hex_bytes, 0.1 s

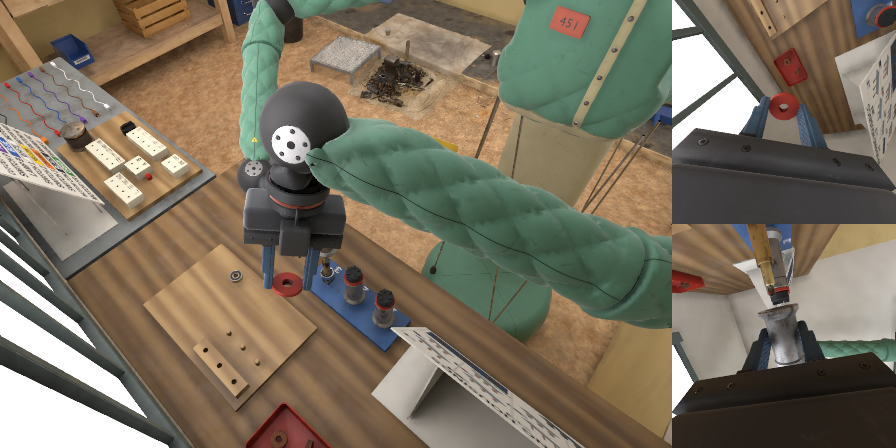R -61 703 504, 71 26 -65, 68 0 74, 37. L -84 457 267, -19 95 -26, 98 21 4, 39. Base. Camera 888, -4 79 61, 100 5 0

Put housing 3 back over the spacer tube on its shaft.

8157F7805800800800BFA7FB7FF806800800800FE5800800800
